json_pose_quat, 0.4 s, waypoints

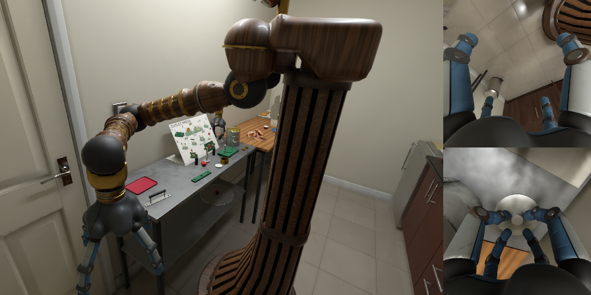R 526 -837 42, 0 0 -100, 81 -59 0, 45, tips 0 -32 179, 33 0 179, 0 32 179, -32 0 179. L 289 586 241, 0 0 -100, 0 -100 0, 195, tips 0 110 179, 110 0 179, 0 -110 179, -110 0 179. Base. Camera -58 900 731, 27 -88 -40, -94 -32 6
{"right": {"position": [0.526, -0.837, 0.042], "rotation": [0.001, -0.892, -0.451, -0.002], "gripper": 0.045, "thumb": [0.000, -0.032, 0.179], "index": [0.033, 0.000, 0.179], "middle": [0.000, 0.032, 0.179], "ring": [-0.032, 0.000, 0.179]}, "left": {"position": [0.289, 0.586, 0.241], "rotation": [0.001, -1.000, 0.000, 0.001], "gripper": 0.195, "thumb": [0.000, 0.110, 0.179], "index": [0.110, 0.000, 0.179], "middle": [0.000, -0.110, 0.179], "ring": [-0.110, 0.000, 0.179]}, "base": [0.000, 0.000, 0.000]}

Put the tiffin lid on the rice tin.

{"right": {"position": [0.526, -0.836, 0.027], "gripper": 0.046, "thumb": [0.000, -0.033, 0.179], "middle": [0.000, 0.033, 0.179], "ring": [-0.033, 0.000, 0.179]}}
